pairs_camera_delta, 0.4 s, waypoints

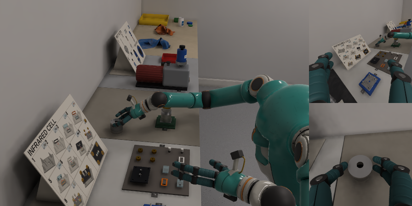R -175 83 1630, -83 42 36, 16 -44 88, 59, tips 0 -39 146, 12 37 147, -12 37 147. L 112 168 911, -66 -21 72, 73 1 68, 126, tips 0 75 145, 12 -74 147, -12 -74 147. Base. Camera 869, 3 -89 -45

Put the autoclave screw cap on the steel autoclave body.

R: position x=+0 y=+18 z=+8 grip=-20 thumb thumb_x=+0 thumb_y=+22 thumb_z=-5 index index_x=+0 index_y=-18 index_z=-3 middle middle_x=+0 middle_y=-17 middle_z=-3 | base forward=+0 left=+0 turn_left=+0.0
